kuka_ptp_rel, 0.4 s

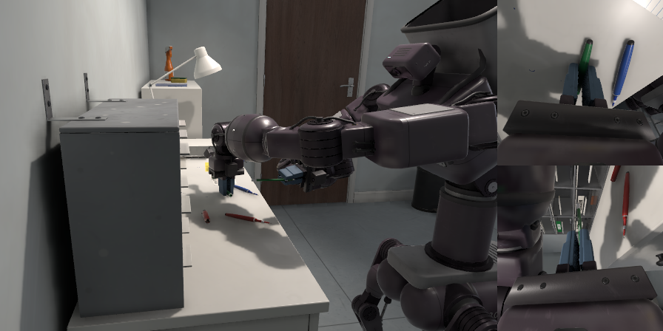R joints 78 30 -60 126 -28 -85 -36, 642 65 109, 96 27 -10, -3 -26 -96, 5. L joints 117 20 -76 59 83 -85 -10, 770 -127 12, -1 0 -100, -96 -26 1, 11. Torso joints 87. Camera 911 946 392, -18 -95 -27, -98 18 2

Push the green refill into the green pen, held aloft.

R: PTP_REL {A1 0.03, A2 -0.06, A3 -0.03, A4 0.05, A5 -0.05, A6 -0.10, A7 -0.07}
R: GRIP(0.0)
L: PTP_REL {A1 1.92, A2 1.13, A3 -0.53, A4 1.32, A5 1.94, A6 -0.69, A7 1.14}
L: GRIP(0.4)
